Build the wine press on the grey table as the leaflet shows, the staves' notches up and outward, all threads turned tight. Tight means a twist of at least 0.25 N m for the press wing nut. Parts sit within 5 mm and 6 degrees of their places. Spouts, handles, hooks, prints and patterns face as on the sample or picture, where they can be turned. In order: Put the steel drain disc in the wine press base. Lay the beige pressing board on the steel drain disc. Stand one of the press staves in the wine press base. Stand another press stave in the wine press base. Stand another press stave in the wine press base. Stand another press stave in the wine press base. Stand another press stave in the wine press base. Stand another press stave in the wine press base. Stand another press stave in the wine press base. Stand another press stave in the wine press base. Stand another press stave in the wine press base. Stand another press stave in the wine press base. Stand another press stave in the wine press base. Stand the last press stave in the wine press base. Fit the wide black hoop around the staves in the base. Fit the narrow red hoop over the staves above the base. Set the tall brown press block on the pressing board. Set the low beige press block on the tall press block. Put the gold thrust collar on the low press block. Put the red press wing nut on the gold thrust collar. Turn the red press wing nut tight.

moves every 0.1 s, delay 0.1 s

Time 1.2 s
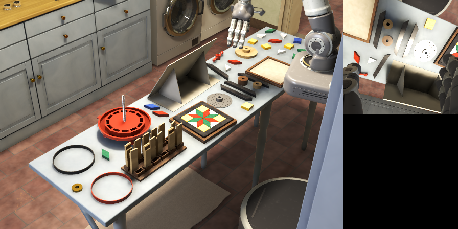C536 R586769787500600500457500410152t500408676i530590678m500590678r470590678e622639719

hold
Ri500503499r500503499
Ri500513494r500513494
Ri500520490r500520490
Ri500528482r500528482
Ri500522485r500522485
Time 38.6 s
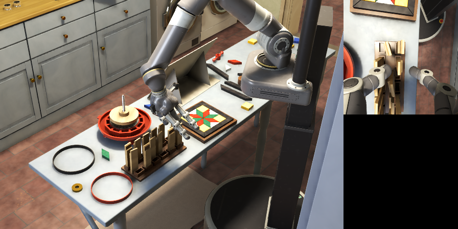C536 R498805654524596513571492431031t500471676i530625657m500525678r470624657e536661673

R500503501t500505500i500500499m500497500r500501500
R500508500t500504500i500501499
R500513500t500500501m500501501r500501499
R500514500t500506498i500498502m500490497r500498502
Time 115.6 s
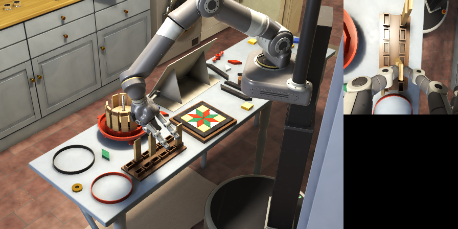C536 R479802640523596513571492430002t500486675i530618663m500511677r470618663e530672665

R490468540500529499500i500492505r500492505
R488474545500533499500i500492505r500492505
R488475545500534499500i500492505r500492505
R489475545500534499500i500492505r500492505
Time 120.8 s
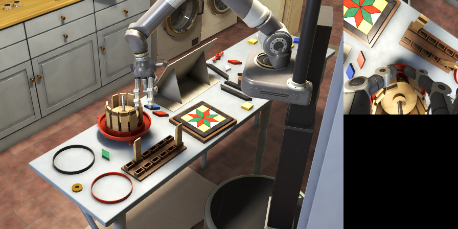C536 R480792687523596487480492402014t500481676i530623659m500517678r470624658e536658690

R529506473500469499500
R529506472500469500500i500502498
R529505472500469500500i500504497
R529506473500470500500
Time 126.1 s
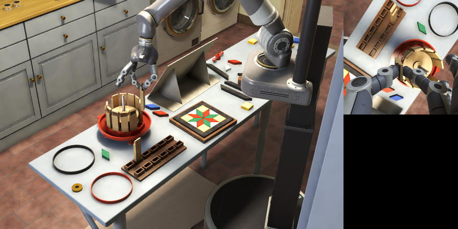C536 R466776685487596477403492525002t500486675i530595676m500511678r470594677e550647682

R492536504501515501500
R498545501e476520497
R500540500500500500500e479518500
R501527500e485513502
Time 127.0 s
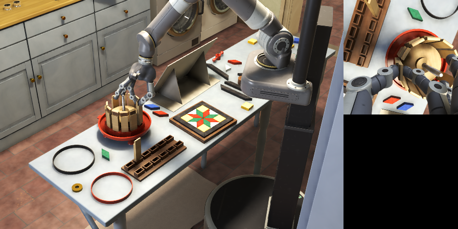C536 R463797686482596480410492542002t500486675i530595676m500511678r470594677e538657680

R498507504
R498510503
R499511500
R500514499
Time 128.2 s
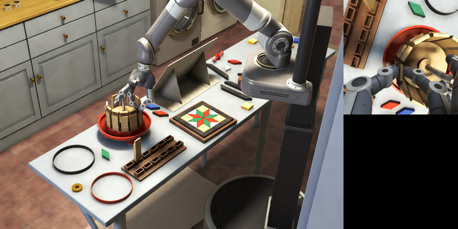C536 R462806687482596480410492542002t500486675i530595676m500511678r470594677e533662682

R500498500t500498500m500502500
R500489500t500497500m500503500
R500478500t500497499
R501466499m500502499
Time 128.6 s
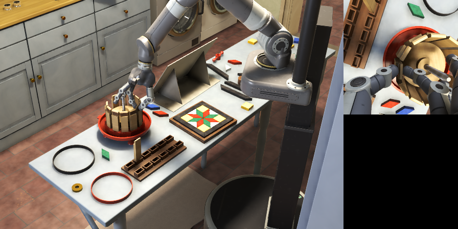C536 R462803687482596480410492542008t500483676i530595676m500514678r470594677e534661681

R500459496500501500500t500499500i500514493m500503500r500514493
R498466482500504500500t500499501i500517491r500522487
R497479467500506500500t500499501i500517490r500522486
R497495456500508499500i500514490r500517488e510500470
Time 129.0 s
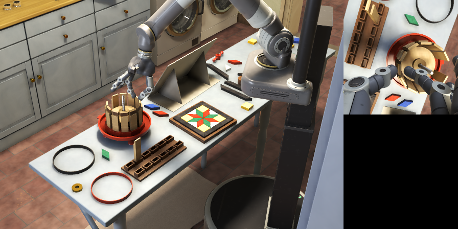C536 R462788682481596481412492546012t500481675i530608670m500516678r470610669e543653678

R498506452500509500500t500499500i500513490m500501500r500511492e505506467
R500511451500509500500i500511491
R502512452500508500500r500503497
R504514453500508500500
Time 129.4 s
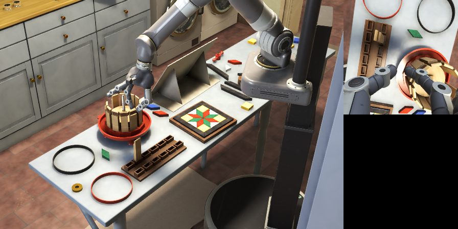C536 R461790661479596484419492558014t500480676i530622659m500517678r470623659e547654665

R505517454500508501500r500503497
R505521459500508501500
R505523465500507500500
R504522478500504500500
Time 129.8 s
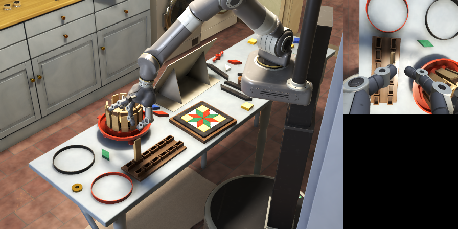C536 R464798642477596487426492567014t500480676i530624657m500518678r470622659e548660651

R502519490
R501510498499500501500
hold
R500499500
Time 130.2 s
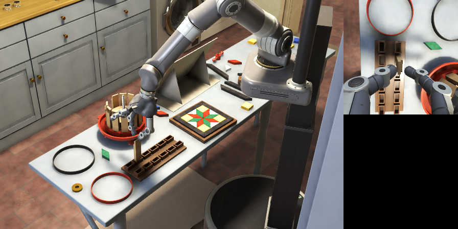C536 R464805637477596487428492569014t500480676i530624657m500518678r470622659e547665646

hold
hold
R500508500
R500516500
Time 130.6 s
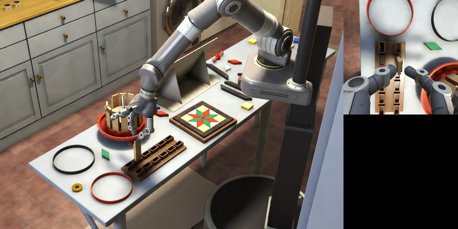C536 R464805637476596487428492569014t500480676i530624657m500518678r470622659e547664647

R500518500e491511498
R500514501
R501507500
hold
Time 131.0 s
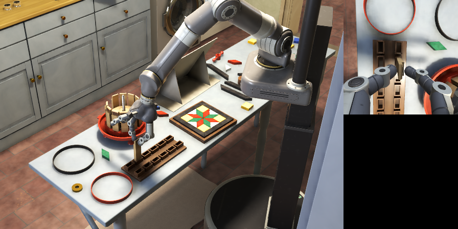C536 R464812637476596487428492569014t500480676i530624657m500518678r470622659e543668646

hold
R500501500t500504500m500496500r500502498
Rt500505500m500495500
hold
Rt500505500m500495500r500503497
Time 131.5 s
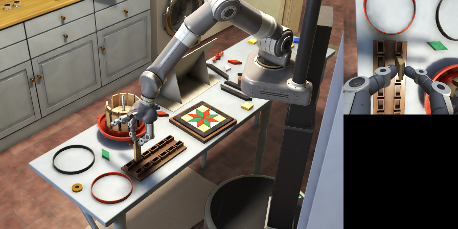C536 R464813637476596487428492569010t500482676i530624657m500515678r470622660e543669646

Rt500505500m500495500
Rt500502499m500495498r500503497
R500498501t500507496i500495505m500487493r500500499
R500489501t500513494i500493506m500479489r500496503
R500477501t500514493i500493506m500478489r500494505
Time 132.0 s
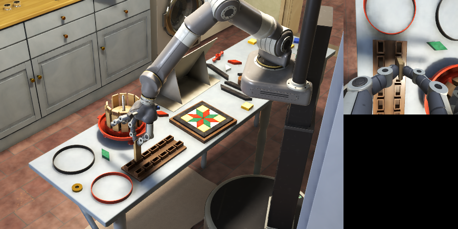C536 R464812637476596487428492569004t500485676i530624658m500512678r470620661e543669647

R498464503500499500500t500514494i500492506r500494504
R495455508i500492506r500496503
R491454517500498499500i500492506r500496502
R487458524500496499500i500492505r500495503
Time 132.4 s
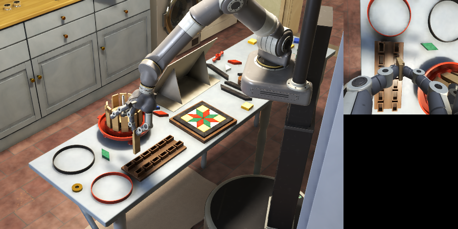C536 R463798639476596486427492568002t500486675i530614666m500511677r470611668e550661648

R482464531500495500500i500492505
R480468534500495500500i500493504r500494504
R479473538500495499500i500493504r500494503e492497518
R477476540500495500500
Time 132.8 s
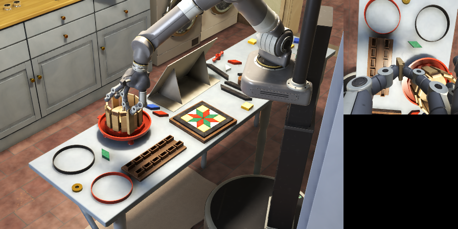C536 R456781651477596485423492563002t500486675i530605672m500511677r470606671e551655657

R476480541500494500500
R476482542500494500500i500497501r500496502
R476483543500495500500r500495502
R476482542500495500500i500497501
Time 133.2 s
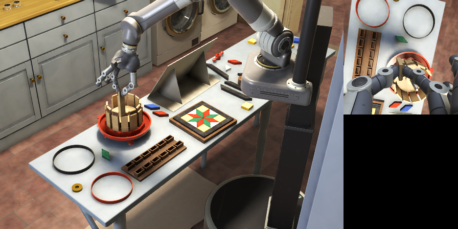C536 R446771669479596483418492556002t500486675i530600675m500511677r470601674e545655666

R476482542500494500500i500496501r500496501
R477483543500494500500
R476484543500494500500
R477491541500495501500
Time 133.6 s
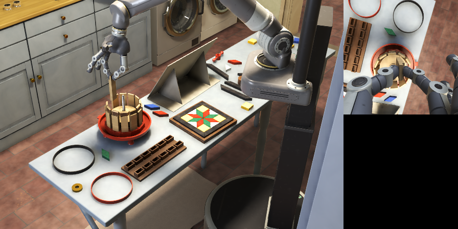C536 R435764688481596481413492549002t500486675i530595676m500511677r470595676e537659677

R483513530500496501500
R491536516
R496548505e483521501
R499551501
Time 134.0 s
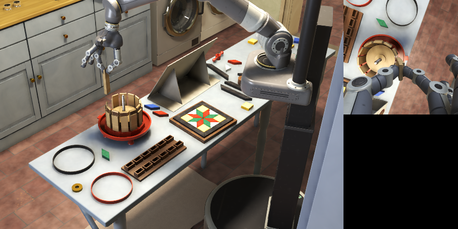C536 R428769702482596480410492543002t500486675i530594676m500511677r470594676e528668686

R501550500
R501547500
R500536499
R500524499
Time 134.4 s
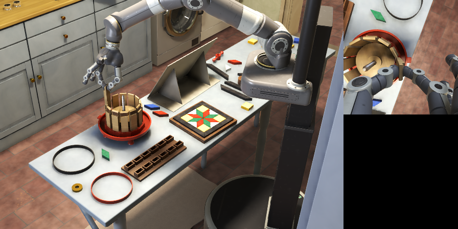C536 R428791702482596480410492543002t500486675i530594676m500511677r470594676e522677686

R501511500
hold
hold
R500500500
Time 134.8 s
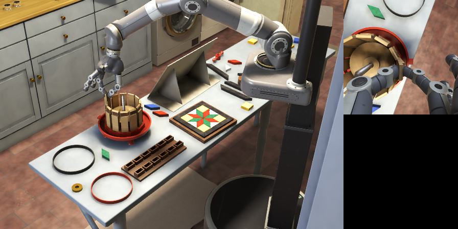C536 R428797702482596480410492543002t500486675i530594676m500511677r470594676e520680687

hold
R502503501
R504506502
R503509501
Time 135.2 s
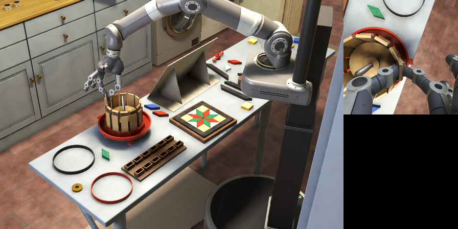C536 R428798702482596480410492543002t500486675i530594676m500511677r470594676e520680687

R501511500
R500515500
R500516500
R501511500
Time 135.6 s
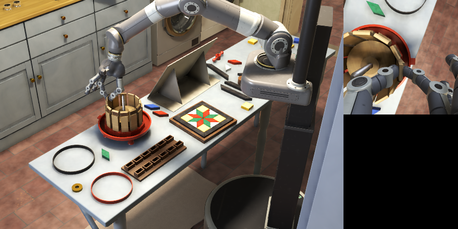C536 R429803702482596480410492543002t500486675i530594676m500511677r470594676e519682687

hold
hold
hold
Rt500511496m500484493
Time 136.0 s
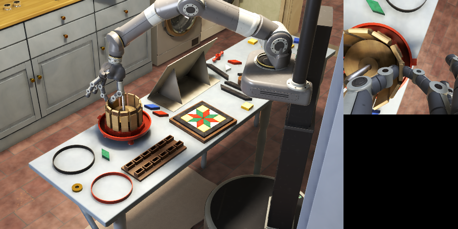C536 R429806702482596480410492543002t500486675i530594676m500511677r470594676e518683688

R500500500t500504499m500494498
Rt500499500m500501500
R500497500t500498500m500502500
R500487500t500497500m500503500
R500475500t500497499e506489495
R500462500i500502499m500502500r500502499
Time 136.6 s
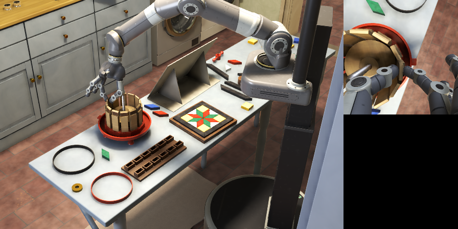C536 R429802702481596480410492543008t500483676i530594676m500514678r470594676e520680687

R500456500t500498500i500516492m500502500r500514493
R500461501t500498501i500520489m500502500r500517491
R500473500m500502500r500521488
R500487499500499499500i500516489r500515490
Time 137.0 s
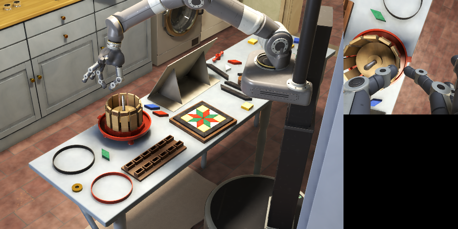C536 R429786702481596480410491544012t500481675i530607670m500516678r470605671e524674686

R500497500i500511492r500512491
Ri500509493r500506494
Rr500505496
Rr500505496
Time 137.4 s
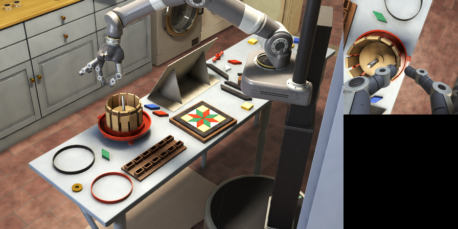C536 R429783702482596480410492543014t500480676i530622659m500518678r470620662e524673686

Ri500501499r500503497
Rr500504496 B500500505
Rr500502498 B500500513
B500500522
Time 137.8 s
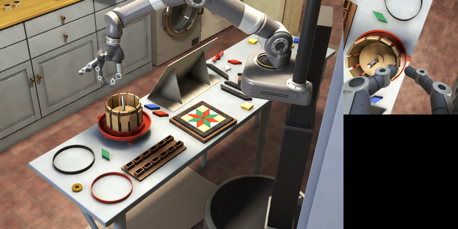C536 R429783702482596480410492542014t500480676i530624658m500518678r470623659e524673686

R500500498i500502498 B500500531
B500500539
B500500547
R500499499 B500500554
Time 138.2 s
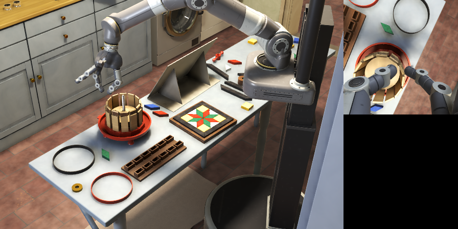C536 R428783684484596478406492534014t500480676i530623659m500518678r470625657e525673677

B500500560
B500500565
R501500499 B500500570
B500500575
